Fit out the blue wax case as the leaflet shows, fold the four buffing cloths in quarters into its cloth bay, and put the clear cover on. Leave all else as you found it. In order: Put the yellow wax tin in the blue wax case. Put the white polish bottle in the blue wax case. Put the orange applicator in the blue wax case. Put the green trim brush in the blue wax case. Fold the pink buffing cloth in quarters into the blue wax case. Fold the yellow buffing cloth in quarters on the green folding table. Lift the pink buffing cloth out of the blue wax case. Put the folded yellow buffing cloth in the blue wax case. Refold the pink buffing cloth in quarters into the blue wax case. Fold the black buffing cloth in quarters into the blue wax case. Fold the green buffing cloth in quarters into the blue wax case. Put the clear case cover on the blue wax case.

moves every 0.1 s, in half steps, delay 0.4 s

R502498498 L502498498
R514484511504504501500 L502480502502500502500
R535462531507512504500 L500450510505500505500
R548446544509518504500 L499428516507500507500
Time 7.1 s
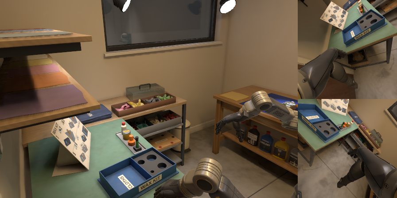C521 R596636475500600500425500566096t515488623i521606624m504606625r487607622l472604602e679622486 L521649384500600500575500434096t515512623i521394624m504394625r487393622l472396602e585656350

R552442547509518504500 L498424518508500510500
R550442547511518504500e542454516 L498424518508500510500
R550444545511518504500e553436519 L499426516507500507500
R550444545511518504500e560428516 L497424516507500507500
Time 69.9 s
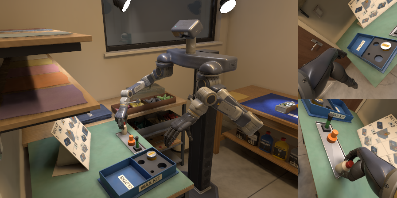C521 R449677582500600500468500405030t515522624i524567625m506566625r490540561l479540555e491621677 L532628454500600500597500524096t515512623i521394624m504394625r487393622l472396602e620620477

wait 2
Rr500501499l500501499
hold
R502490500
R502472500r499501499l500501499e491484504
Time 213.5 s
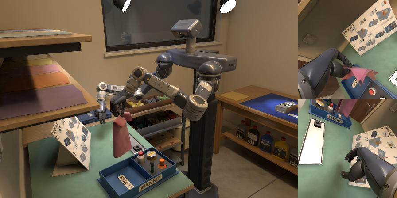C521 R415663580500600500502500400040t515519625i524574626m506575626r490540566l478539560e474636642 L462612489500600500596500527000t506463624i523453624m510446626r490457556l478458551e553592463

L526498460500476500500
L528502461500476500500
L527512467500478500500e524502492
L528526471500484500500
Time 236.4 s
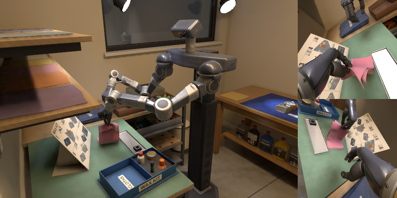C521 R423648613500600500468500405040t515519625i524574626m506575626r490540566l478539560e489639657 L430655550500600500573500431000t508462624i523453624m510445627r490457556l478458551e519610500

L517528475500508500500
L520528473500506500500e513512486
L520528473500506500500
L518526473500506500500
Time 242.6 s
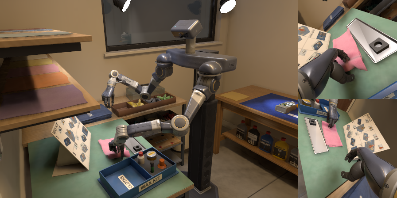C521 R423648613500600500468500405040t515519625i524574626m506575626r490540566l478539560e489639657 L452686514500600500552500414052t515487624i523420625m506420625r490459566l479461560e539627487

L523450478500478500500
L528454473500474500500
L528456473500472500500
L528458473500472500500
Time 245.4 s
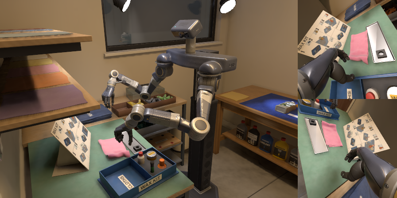C521 R423648613500600500468500405040t515519625i524574626m506575626r490540566l478539560e489639657 L463658502500600499582500443053t515487624i523420625m506419625r490459566l479461560e557624473

L468520551500520500500
L468520551502520502500e452492527
L466522550502520502500e449488531
L468522551500522500500
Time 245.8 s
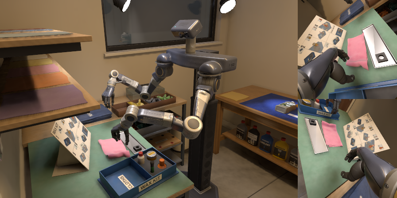C521 R423648613500600500468500405040t515519625i524574626m506575626r490540566l478539560e489639657 L456662511501600499574499433058t515490624i523417625m506417625r490459566l479461560e548623477

L468520551500522500500
L468522549500520502500
L468526547500520502500
L474536540500518502500
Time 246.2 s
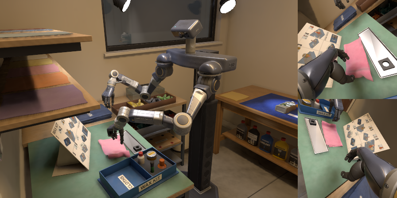C521 R423648613500600500468500405040t515519625i524574626m506575626r490540566l478539560e489639657 L447668524501600500561499420058t515490624i523417625m506417625r490459566l479461560e537621484

L482546531500512500500
L491554516500506500500
L499556506
L502548500
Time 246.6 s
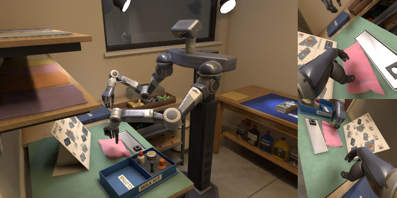C521 R423648614500600500468500405040t515519625i524574626m506575626r490540566l478539560e489639657 L441674533500600500550500413058t515490624i523417625m506417625r490459566l479461560e527619495

L504536501
L504524501
L504514501
L502508498
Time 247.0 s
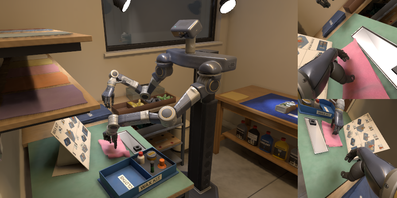C521 R423648613500600500468500405040t515519625i524574626m506575626r490540566l478539560e489639657 L439685535501600500547499412058t515490624i523417625m506417625r490459566l479461560e524621502

L502506498
L504504499
L504504499i500499500
hold
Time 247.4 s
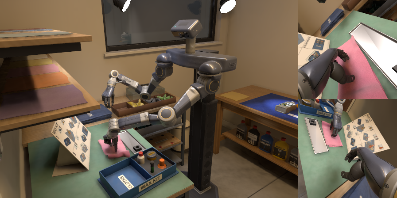C521 R423648613500600500468500405040t515519625i524574626m506575626r490540566l478539560e489639657 L439689535500600500547500412058t515490624i523417625m506417625r490459566l479461560e523622504

Lm500499501
Lt500495500i500504500m500504500
Lt500494500i500505500
Li500505500m500505500
Lt500495500i500505500
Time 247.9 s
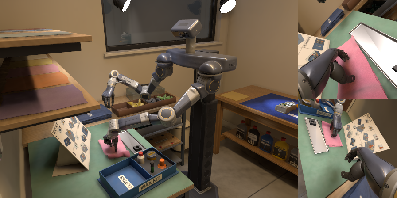C521 R423648613500600500468500405040t515519625i524574626m506575626r490540566l478539560e489639657 L439689535500600500547500412058t515490624i524417625m506417625r490459566l479461560e523622504

Lt500495500i500505500m500505500
Li500505500m500505500
Lt500496500i500505500m500505500
Lt500496500i500505500m500505500
Lt500495500i500505500m500505500
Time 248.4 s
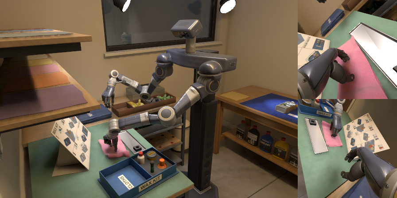C521 R423648614500600500468500405040t515519625i524574626m506575626r490540566l478539560e489639657 L439689535500600500547500412050t515486624i524422625m507421625r490459566l479461560e523622504

Lt499500500i500505500m500505500
Lt500501500i500505500m500505500
Li500506500m500505500
Li500506500m500505500
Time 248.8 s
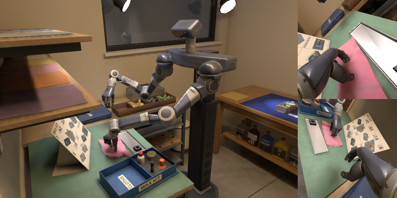C521 R423648614500600500468500405040t515519625i524574626m506575626r490540566l478539560e489639657 L439689535500600500547500412045t515484624i524425625m507424625r490459566l479461560e523622504

Li500506500m500505500
Li500507500m499506500
Li500508500m499506500
Li500508499m500506500
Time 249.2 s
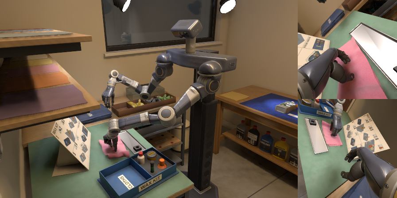C521 R423648614500600500468500405040t515519625i524574626m506575626r490540566l478539560e489639657 L439689535500600500547500412041t515485625i524429626m507429626r490459566l479461560e523622504

Li500509499m500506500
Li500504499m500506499
Lm500506499
Lm500506500
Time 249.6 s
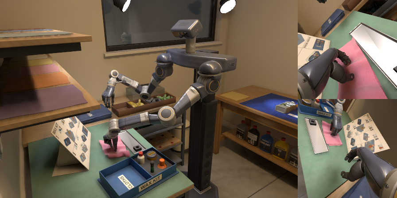C521 R423648614500600500468500405040t515519625i524574626m506575626r490540566l478539560e489639657 L439689536500600500547500412036t515485625i524435626m506434626r490459566l479461560e523622504

Lm500506500
Lm500506500
Lt500493499i499502499m500503498
Lt500487498i499505498m499505497r500500498l500499498
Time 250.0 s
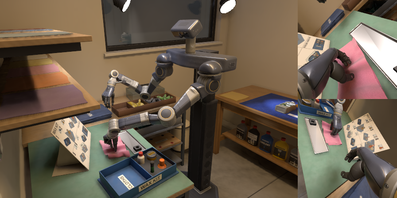C521 R423648614500600500468500405040t515519625i524574626m506575626r490540566l478539560e489639657 L439689535500600500547500412031t515485624i524438626m507440626r490459566l479461560e523622504

Lt501482497i499507498m499506496r500500497l500500497
Lt501485498i499507499m499506498
Lt501489498i499505499m500505498r500500497l501500497
Lt500492498i499505499m500504499r500500497
